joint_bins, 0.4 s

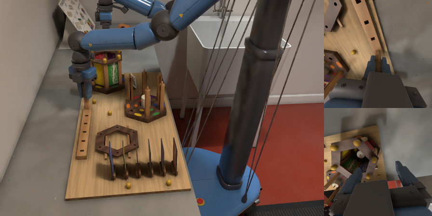R joints 5 17 98 0 -114 -5, 522 -254 215, 0 0 -100, 0 -100 0, 94. L joints -17 36 44 0 -81 77, 607 52 97, 0 0 -100, 87 -50 0, 18. Torso joints 816. Base. Camera 458 1041 726, -13 -81 -58, -99 13 4

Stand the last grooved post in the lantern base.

128 128 129 128 128 128 255 128 122 153 128 109 127 1 128 128 128 128
